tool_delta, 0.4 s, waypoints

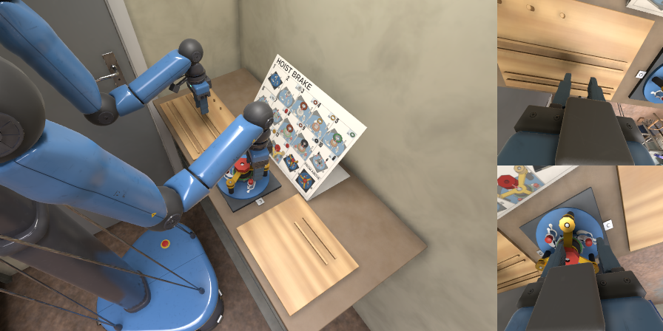R 9 693 504, -4 100 1, 28 2 -96, 61. L -185 685 784, 0 100 -1, 52 -1 -86, 34. Base. Camera 790, -1 80 60, 100 1 0

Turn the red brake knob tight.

R438508508499507501499 L499501499500500500500 B501499500
